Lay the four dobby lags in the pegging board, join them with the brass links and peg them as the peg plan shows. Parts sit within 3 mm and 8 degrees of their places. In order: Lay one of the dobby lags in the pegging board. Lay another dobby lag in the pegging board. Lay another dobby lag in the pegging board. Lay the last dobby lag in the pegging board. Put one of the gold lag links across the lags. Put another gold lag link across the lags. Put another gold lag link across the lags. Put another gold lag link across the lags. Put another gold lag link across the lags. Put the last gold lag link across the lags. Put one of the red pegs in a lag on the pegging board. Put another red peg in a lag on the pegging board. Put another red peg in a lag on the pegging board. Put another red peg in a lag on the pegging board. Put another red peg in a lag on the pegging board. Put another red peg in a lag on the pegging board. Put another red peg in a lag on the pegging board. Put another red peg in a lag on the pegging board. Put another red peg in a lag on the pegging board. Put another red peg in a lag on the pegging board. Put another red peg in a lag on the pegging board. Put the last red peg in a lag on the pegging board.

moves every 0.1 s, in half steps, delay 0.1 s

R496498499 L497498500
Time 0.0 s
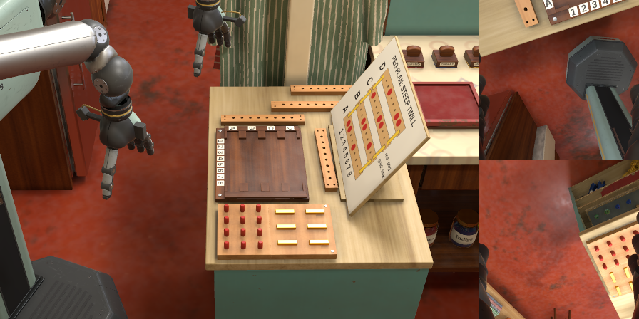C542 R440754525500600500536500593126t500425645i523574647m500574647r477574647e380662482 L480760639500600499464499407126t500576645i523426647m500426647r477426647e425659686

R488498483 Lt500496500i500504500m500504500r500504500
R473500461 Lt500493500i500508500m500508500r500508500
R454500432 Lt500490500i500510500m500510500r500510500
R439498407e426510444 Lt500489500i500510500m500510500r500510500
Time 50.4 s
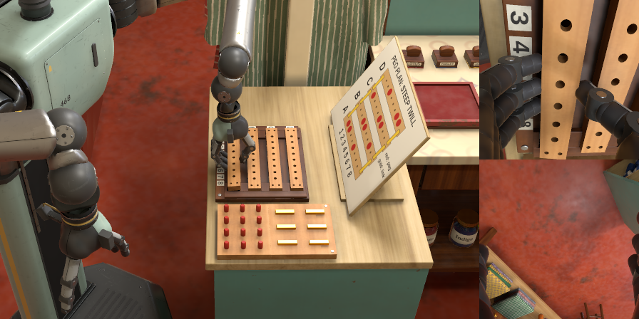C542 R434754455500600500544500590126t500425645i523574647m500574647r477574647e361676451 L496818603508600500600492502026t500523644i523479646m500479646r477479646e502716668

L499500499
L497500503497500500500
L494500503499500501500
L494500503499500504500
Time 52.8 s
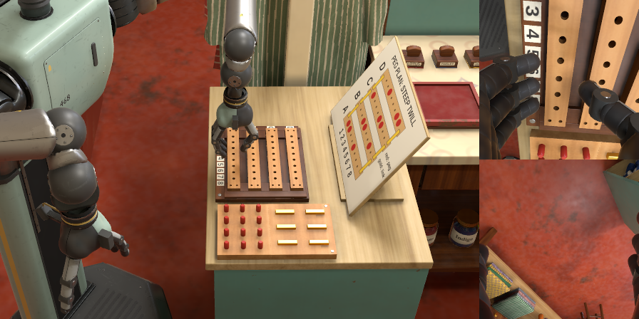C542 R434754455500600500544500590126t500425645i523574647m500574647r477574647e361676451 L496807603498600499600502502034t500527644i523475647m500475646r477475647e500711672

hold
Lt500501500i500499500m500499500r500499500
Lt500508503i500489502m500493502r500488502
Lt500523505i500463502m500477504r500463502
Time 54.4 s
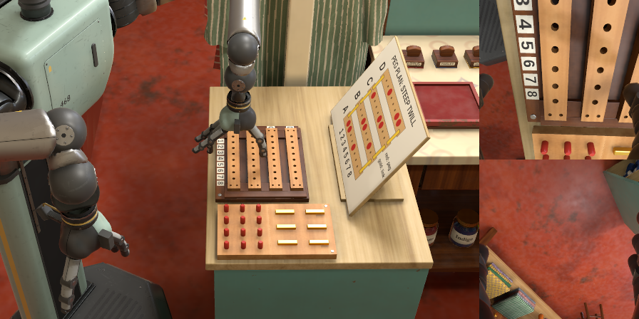C542 R434754455500600500544500590126t500425645i523574647m500574647r477574647e361676451 L499807598497600499599503490112t500566645i523400631m500436647r477397629e503710666

L512498470500520500500t500493500m500511500e514484461
L512498470500520500500t500494500m500511500e513474454
L515498470500520500500t500494500m500511500e510478460
L515498470500520500500t500493500m500511496
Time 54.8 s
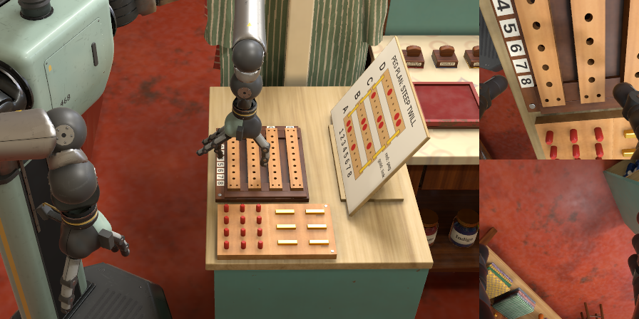C542 R434754455500600500544500590126t500425645i523574647m500574647r477574647e361676451 L502807591496600500597504475091t500558645i523400631m500449646r477397629e505706657

L513498471500520500500t500492500m500512492
L513498471500520500500t500491500m500511488
L513500471500520500500t500491498m500511488
L513500471500520500500t500491495m500510492
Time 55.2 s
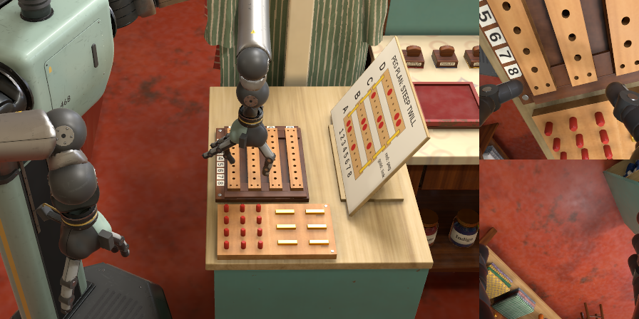C542 R434754455500600500544500590126t500425645i523574647m500574647r477574647e361676451 L506807584496600501592505460067t500550645i523400631m500465637r477397629e507705649

L513498471500520500500t500491492m500510496
L512498470500520500500t500491489m500509498
L512498470500520500500t500491487m500506499
L513498471500520500500t500490490m500506499
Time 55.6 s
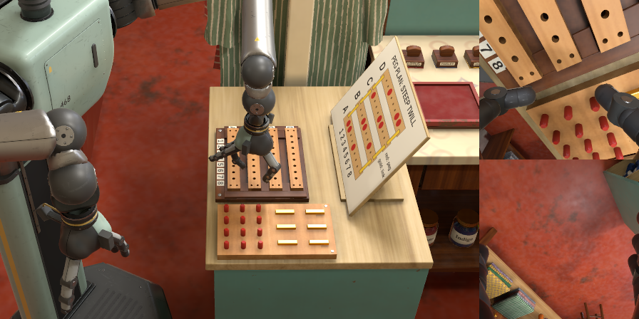C542 R434754455500600500544500590126t500425645i523574647m500574647r477574647e361676451 L509807577496600502584505447044t500538636i523400631m500476631r477397629e508705641

L515498470500520500500t500491495m500505500
L513500471499520501500t500493499
L513500471499520501500t500494500
L513498471499522499500t500493501
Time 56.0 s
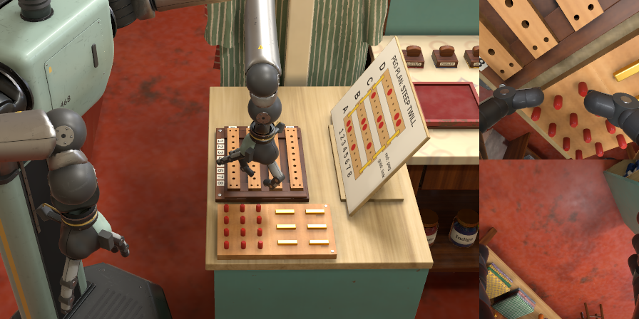C542 R434754455500600500544500590126t500425645i523574647m500574647r477574647e361676451 L512807570495600503575506434029t500528629i523400631m500481631r477397629e509704634

L513498471499520499500m500501500
L515498470500520500500
L513500471500520500500t500496500
L513498471500520500500t500498498i500498498m500505498r500501501
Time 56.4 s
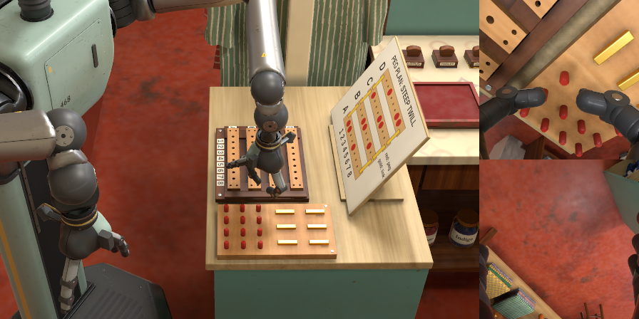C542 R434754455500600500544500590126t500425645i523574647m500574647r477574647e360676451 L516807563496600504564505423023t500523630i523400631m500482631r477397629e508704626

L513498471500520500500t500500499m500500501r500501500
L513498471500520500500t500500499m500501499e493492455
L512498473500520500500t500499501i500496496m500498501r500499499
L513498471501520499500t500498500i500496496r500496496
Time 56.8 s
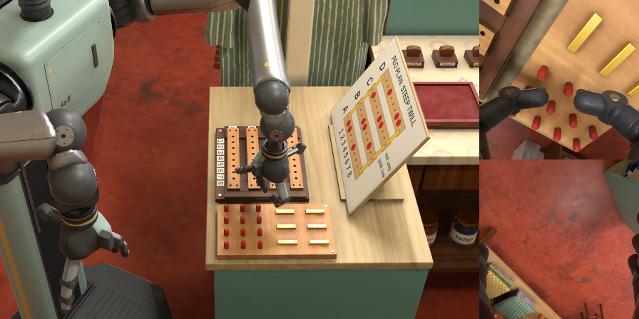C542 R434754455500600500544500590126t500425645i523574647m500574647r477574647e360676451 L519807556496600505551506414020t500521629i523401632m500483630r477401632e507702617

L513500471500520500500r500496496
L513498471499520499500t500499500e493510466
L513498471499520499500r500496497e492512462
L512498473500520500500
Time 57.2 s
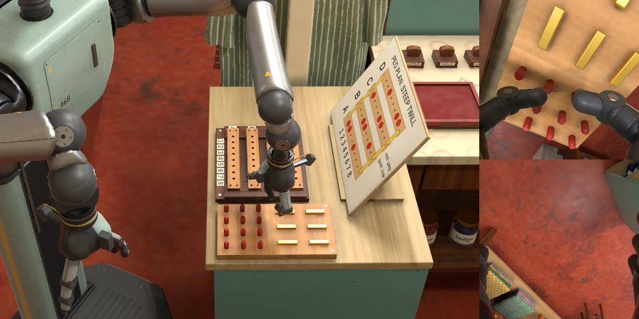C542 R434754455500600500544500590126t500425645i523574647m500574647r477574647e360676451 L522807549497600506537506407020t500520629i523400632m500483631r477401632e506703609

L513498471500520500500
L513498471500520500500r500499499
L513498471500520500500
L513500471500522500500
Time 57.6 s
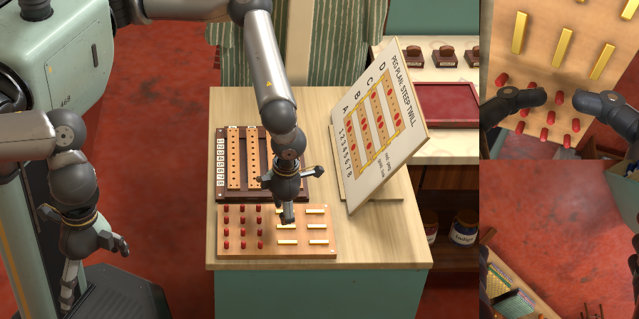C542 R434754455500600500544500590126t500425645i523574647m500574647r477574647e360676451 L525807543498600507522507403019t500520629i523400632m500482631r477397628e503704601

L513504471499520499500
L512510473499518499500
L511518480501516499500
L507526487500512500500
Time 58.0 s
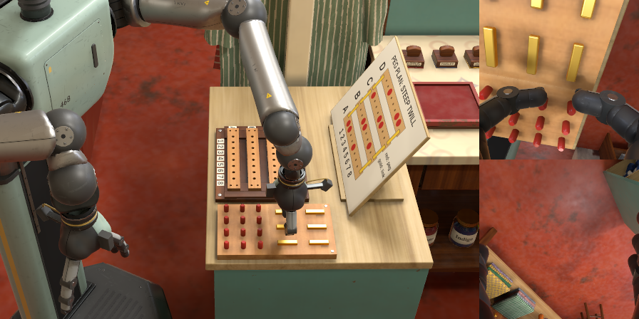C542 R434754455500600500544500590126t500425645i523574647m500574647r477574647e360676451 L528809536499600507507507400019t500520629i523400632m500482631r477397629e499706592

L503530491500506500500
L501532499
L499530501499502499500
L499516504
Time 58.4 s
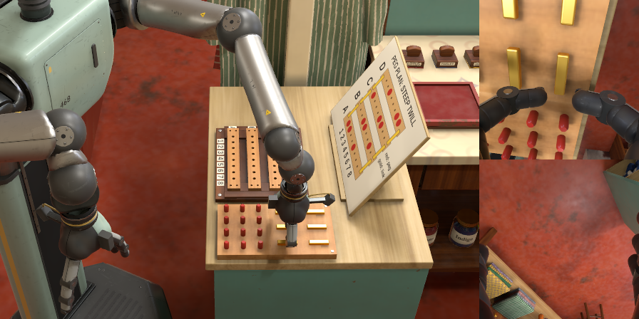C542 R434754455500600500544500590126t500425645i523574647m500574647r477574647e360676451 L530816534499600508503508400020t500520629i523400632m500482631r477397629e498711589

L499504504
hold
hold
hold
hold
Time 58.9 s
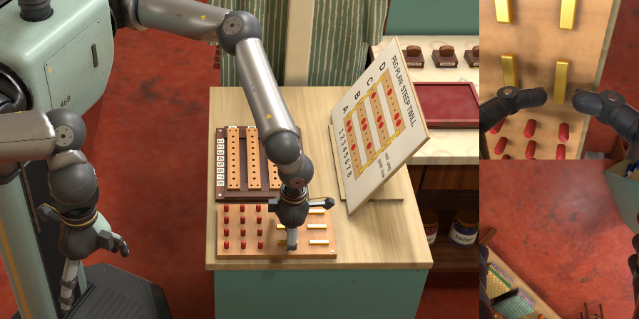C542 R434754455500600500544500590126t500425645i523574647m500574647r477574647e360676451 L530818534500600507502507400020t500520629i523400632m500482631r477397629e498712589

L499498504
hold
L499498504
L499498504
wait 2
L497508503
L496518504t500498500i500497497m500502500
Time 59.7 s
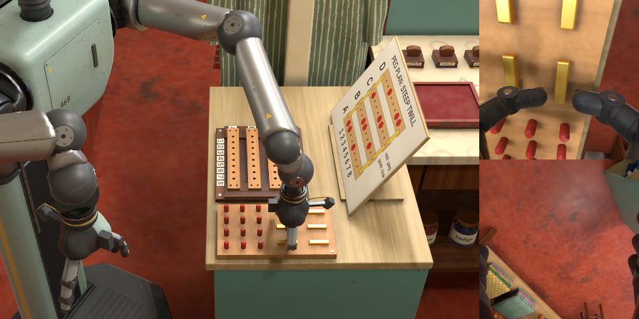C542 R434754455500600500544500590126t500425645i523574647m500574647r477574647e360676451 L529818534500600507502507400020t500520629i523400632m500482631r477397629e499712590

L496520504t500495500m500505500
L497518503
L499510501t500496500m500505500
L499502501t500496500m500505500
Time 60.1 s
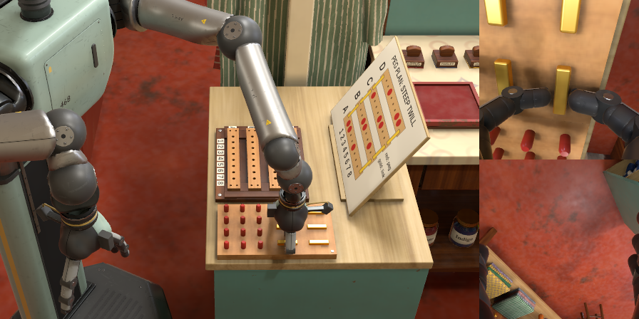C542 R434754455500600500544500590126t500425645i523574647m500574647r477574647e360676451 L529822534500600507502507400011t500516629i523401633m500487631r477397629e498715589

Lm500505500
Lt500496500m500505500
Lt500500499m500502498r500501501
Lt500499498i500499499m500504497r500505504
Li500502501r500506505
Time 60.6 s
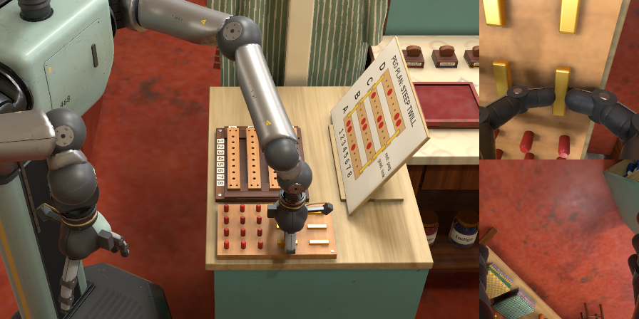C542 R434754455500600500544500590126t500425645i523574647m500574647r477574647e360676451 L529822534500600507502507400007t500514629i523401633m500490631r477397629e498715589

L499496504t500497498i500503502m500505498r500506505
L499484504t500497499i500502502r500506505e500506503
L499470504r500506505e503496506
L498458511i500499499r500506504e505482513
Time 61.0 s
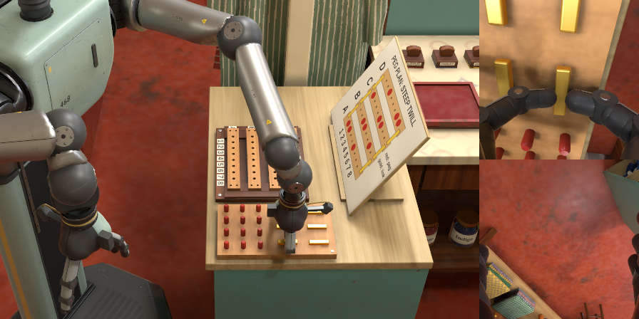C542 R434754455500600500544500590126t500425645i523574647m500574647r477574647e361675450 L529820534500600507502507400006t500514629i523408638m500490631r477404635e499714590

L494450524r500503502e512466528
L485464560
L476486596r500502501
L471498615
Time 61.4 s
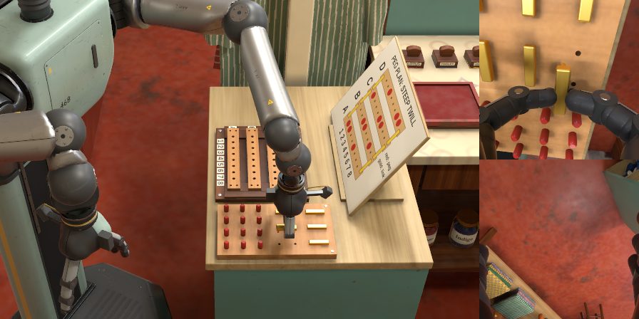C542 R434754455500600501544500590126t500425645i523574647m500574647r477574647e360676451 L527812543500600507502507400006t500514629i523410639m500491631r477409638e505707605

L473496620
L471498618r500503502
L470500614
L470498614
